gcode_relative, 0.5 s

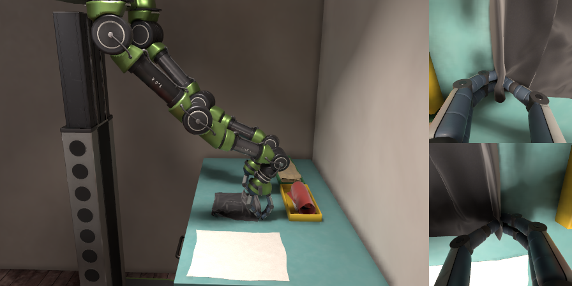R 573 -103 820, 6 0 -100, 100 0 6, 1, tips 0 -10 143, 12 8 146, -12 9 145. L 557 99 821, 2 0 -100, -100 0 -2, 0, tips 0 8 144, 12 -9 145, -12 -9 145. Base. Camera 469 -1394 1491, -6 96 -28, 100 6 -1

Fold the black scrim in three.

T1 G91 G1 X1.6 Y0.2 Z2.0 A0.0 B-3.0 C0.0 S40.5
T1 M100 (thumb) 0.0 -6.2 0.6
T1 M100 (index) 0.0 7.1 -0.4
T1 M100 (middle) 0.0 6.4 0.8
T2 G91 G1 X3.4 Y-0.5 Z1.4 A-0.3 B-1.9 C0.0 S40.7
T2 M100 (thumb) 0.0 8.2 1.0
T2 M100 (index) 0.0 -8.1 0.4
T2 M100 (middle) 0.0 -3.8 -0.3
